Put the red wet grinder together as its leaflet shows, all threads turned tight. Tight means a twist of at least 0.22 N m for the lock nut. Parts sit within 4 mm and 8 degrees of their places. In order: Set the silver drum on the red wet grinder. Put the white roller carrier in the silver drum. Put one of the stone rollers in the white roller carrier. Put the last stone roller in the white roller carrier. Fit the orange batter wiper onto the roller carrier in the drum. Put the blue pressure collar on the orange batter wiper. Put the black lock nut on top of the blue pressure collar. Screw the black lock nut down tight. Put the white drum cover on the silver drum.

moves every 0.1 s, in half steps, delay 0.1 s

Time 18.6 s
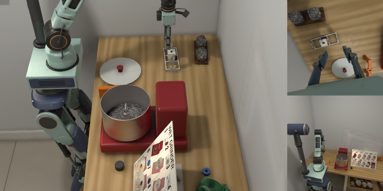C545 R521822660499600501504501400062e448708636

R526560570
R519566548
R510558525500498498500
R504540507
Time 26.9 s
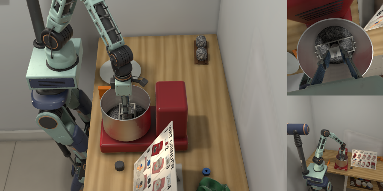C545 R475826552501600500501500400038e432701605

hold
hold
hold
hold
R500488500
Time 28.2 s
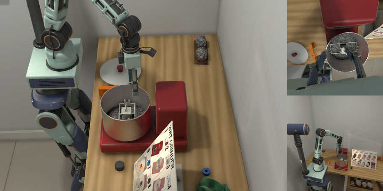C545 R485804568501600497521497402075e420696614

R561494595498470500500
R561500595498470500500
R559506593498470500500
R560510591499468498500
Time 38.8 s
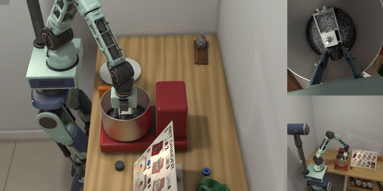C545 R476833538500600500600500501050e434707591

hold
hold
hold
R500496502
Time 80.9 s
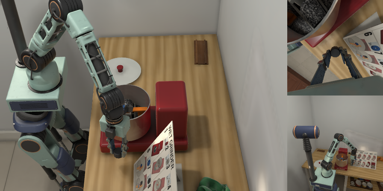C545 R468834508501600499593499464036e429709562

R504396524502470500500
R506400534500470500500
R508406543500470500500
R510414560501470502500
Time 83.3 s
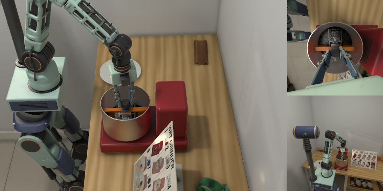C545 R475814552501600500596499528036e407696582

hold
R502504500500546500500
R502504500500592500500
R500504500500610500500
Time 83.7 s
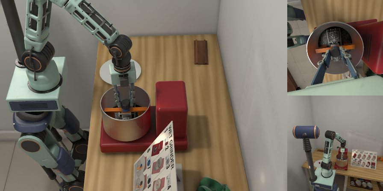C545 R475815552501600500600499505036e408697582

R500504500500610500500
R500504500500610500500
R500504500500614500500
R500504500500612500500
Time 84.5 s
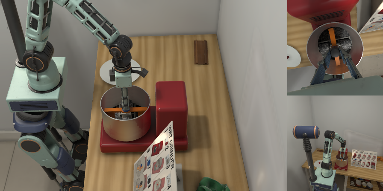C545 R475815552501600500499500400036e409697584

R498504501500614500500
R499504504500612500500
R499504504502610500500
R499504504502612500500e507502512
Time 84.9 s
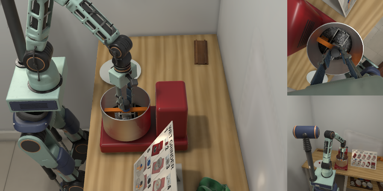C545 R475815551501600500426500433036e409697585

R499504504500612500500
R499504504500610500500
R501504504502610499500
R501504504500612498500
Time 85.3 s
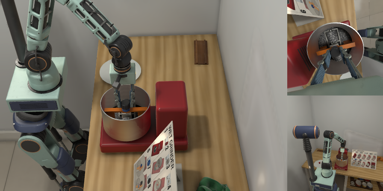C545 R475815551501600500400501509036e410697587

R501504504500612500500
R501504504500612498500
R501504504500610498500
R503504503500612500500
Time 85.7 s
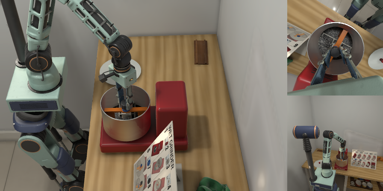C545 R474815552501600500438501579036e411697589

R503504503500614500500
R503504503500612498500
R503504503500604498500
R504504501500564500500
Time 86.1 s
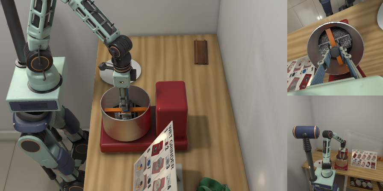C545 R474815552500600500516500599036e412698591

R504504501500526500500
hold
hold
R504504501500500500512
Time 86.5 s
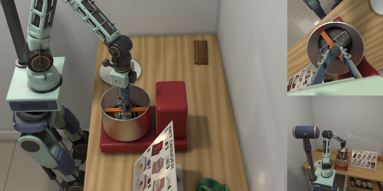C545 R474815552500600500535500594036e413698592

hold
hold
hold
R498500500500492498500
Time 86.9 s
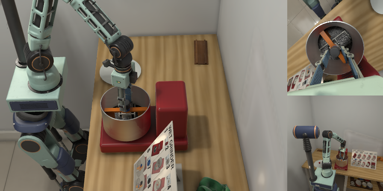C545 R475816552500600500535500594048e413698592

R500500500500452500500
R500500500500410500500
R500498500500390500500
R500498500500386500500
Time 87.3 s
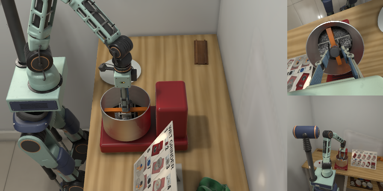C545 R475816552500600500491500600048e412698591

R500500500500384500500
R500500500500386500500
R500500500500386500500
R500500498500386500500
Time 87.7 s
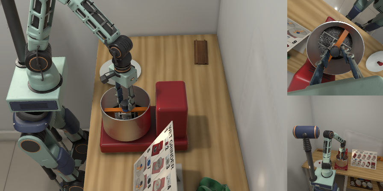C545 R475815552501600500419501558048e411697588

R500500500500386500500
R500500500500388500500
R500500500500388500500
R500500500500384500500
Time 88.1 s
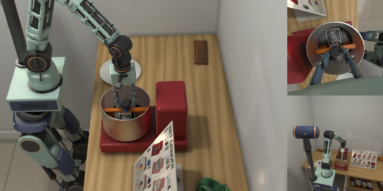C545 R475815552501600500403501478048e410697586

R500500500500386500500
R500500500500388500500
R500500500500388502500
R500500500500386502500
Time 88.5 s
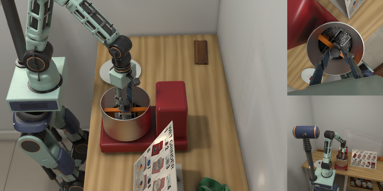C545 R475815552501600500452501412048e409697585

R500500500500384500500
R500500498500384500500
R500500500500386500500
R500500500500386500500
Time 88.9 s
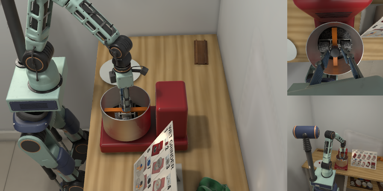C545 R475815552501600500535500406048e409697584

R500498500500386500500
R500498500500386500500
R500500500500384500500
R500500498500394500460
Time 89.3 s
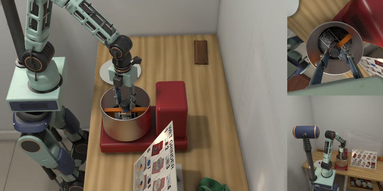C545 R475815552501600500594500465048e408697582

R500500498500434500460
R500500500500476500460
R501500502500496500462
R502500500
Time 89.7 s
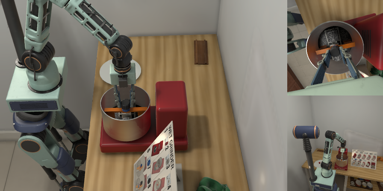C545 R475815551500600500600500505037e408697582

hold
R502500500500508500500
R502500500500548500500
R502500500500592500500
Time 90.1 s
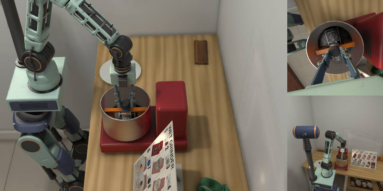C545 R475815551500600500600500498036e408697582

R502500500500612500500
R502500500500616500500
R502500500500614500500
R504500501500618500500
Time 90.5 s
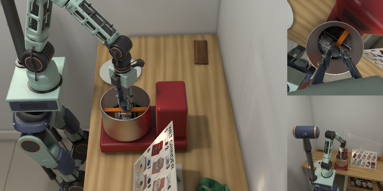C545 R474815552500600500568500427036e408697582

R504500501500618500500
R504500501500616500500e507500512
R504500499500614500500
R504500499500614500500
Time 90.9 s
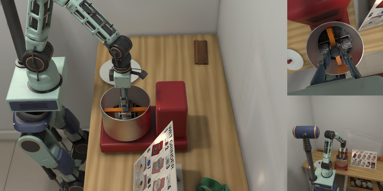C545 R474815552500600500488500401036e409697584

R504500499500616500500
R504500499500616500500
R502500499500616500500
R502500499498616500500
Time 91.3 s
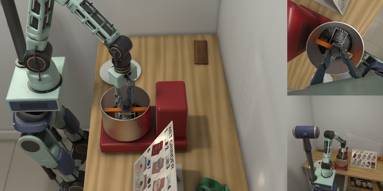C545 R474815552500600501418501443036e410697586

R502500499498616500500
R502500499500616500500
R502500499500616500500
R502500499500614500500
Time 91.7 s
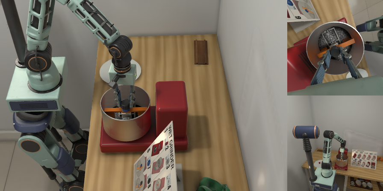C545 R475815552501600500403501526036e411697587

R502500499500616500500
R502500499500616500500
R500500498500616500500
R500500498500616500500
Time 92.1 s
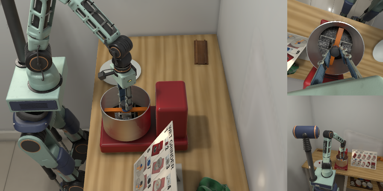C545 R475815552501600500455500589036e412697589

R500500498500616500500
R500500498500606500500
R502500499500568500500
R502500500500524500500
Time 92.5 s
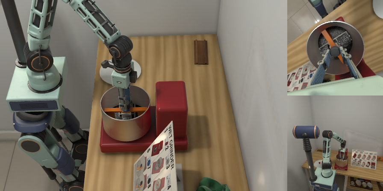C545 R475815552500600500533500594036e413698591

hold
hold
R500500500500500500512
hold
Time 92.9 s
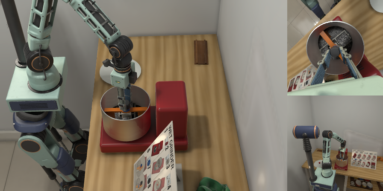C545 R475815552500600500538500593036e413698592

R500500500500498500500
R500500500
R500500500500492500500
R500500500500452500500
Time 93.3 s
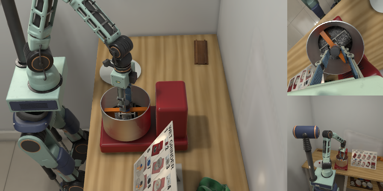C545 R475815552500600500537500593048e413698592

R500500500500410500500
R500500500500388500500
R500500500500384500500
R500500500500386500500
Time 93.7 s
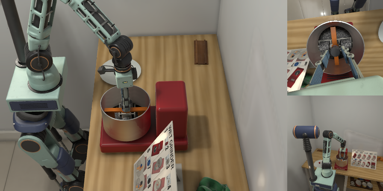C545 R475815552501600500473500596048e412697590

R500500500500386500500
R500500500500386500500
R500500500500384500500
R500500500500386500500
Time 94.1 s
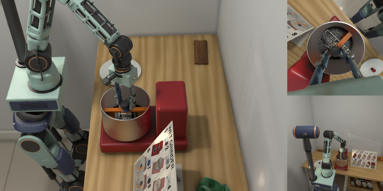C545 R475815552501600500409501542048e411697588

R500500500500386500500
R500500500500386500500
R500500500500384500500
R500500500500384502500
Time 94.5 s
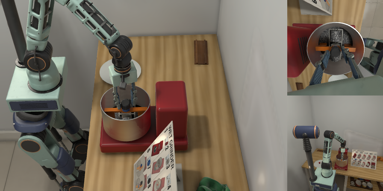C545 R475815552501600500409501459048e410697586

R500500500500386502500
R500500500500386500500
R500500500500388500500
R498500500500384500500
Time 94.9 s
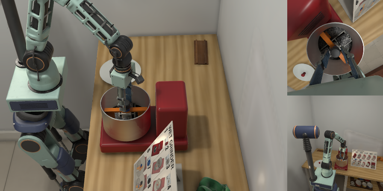C545 R475815552501600500471500404048e409697584

R500500500500384500500
R500500500500386500500
R500500500500388500500
R500500500500386500500
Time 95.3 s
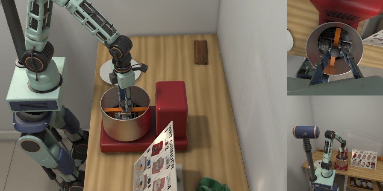C545 R475815552501600500554500416048e409697583

R500500500500386500500
R500500500500386502500
R500500500500394500460
R500500500500432500460
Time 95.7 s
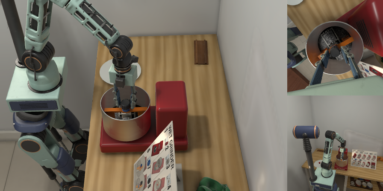C545 R475815552500600500599500485048e409697582

R500500500500478500460
R502500500500496500462
R502500500
hold
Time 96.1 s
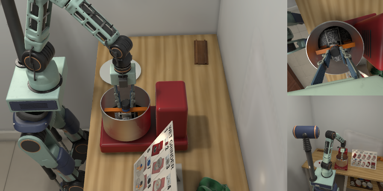C545 R475815551500600500600500505036e408697581

R502500500500510500500
R502500500500548500500
R502500500500590500500
R502500500500612500500
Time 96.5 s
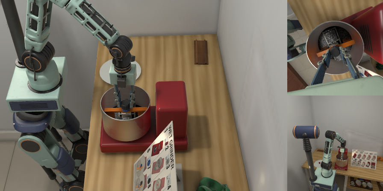C545 R475815551500600500598500481036e408697582

R502500500500616500500
R502500500500616500500
R502500500500616500500
R504500501500616500500
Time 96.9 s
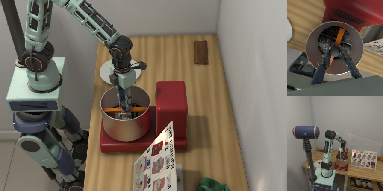C545 R474815552500600500550500413036e409697583

R504500501500616500500e505502514
R504500501500618500500
R504500499500616500500
R504500499500616500500
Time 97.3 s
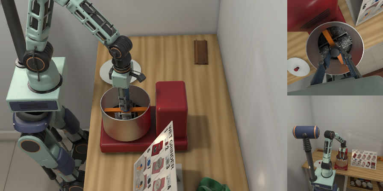C545 R474815552500600500467501405036e410697585

R504500499498616500500
R502500499498616500500
R502500499498618500500
R502500499500616500500
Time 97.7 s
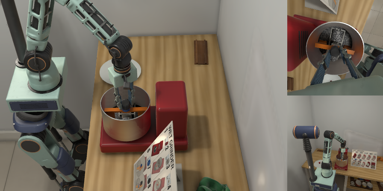C545 R475815552501600500407501462036e410697586

R502500499500616500500
R502500499500618500500
R502500499500618500500
R502500499500616500500
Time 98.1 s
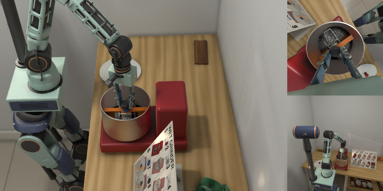C545 R475816552501600500411501546036e411697587

R502500499500616502500
R502500499500616502500
R500500498500616500500
R500500498500616500500
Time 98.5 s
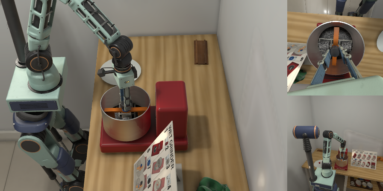C545 R475816552500600500476500597036e412698590

R500500498500608500500
R502500499500568500500
R502500500500526500500
hold
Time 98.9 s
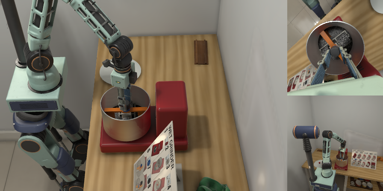C545 R475816552500600500537500593036e413698592

hold
R500500500500498500512
hold
hold
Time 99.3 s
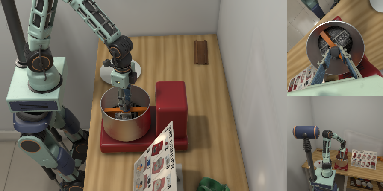C545 R475816552500600500538500593038e413698592

R500500500500500500500
R500500500500492500500
R500500500500452500500
R500500500500410500500
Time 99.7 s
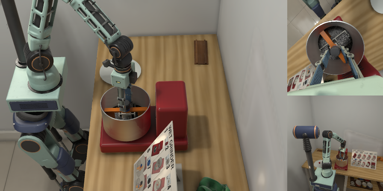C545 R475816552500600500532500595048e413698592

R500500500500390500500
R500500500500388500500
R500500500500386500500
R500500500500384500500
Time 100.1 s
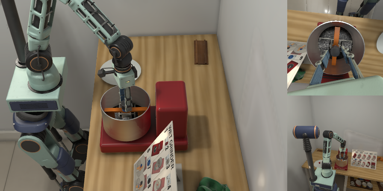C545 R475816552501600500453501588048e412698589

R500500500500386500500
R500500500500384500500
R500500500500386500500
R500500500500386500500
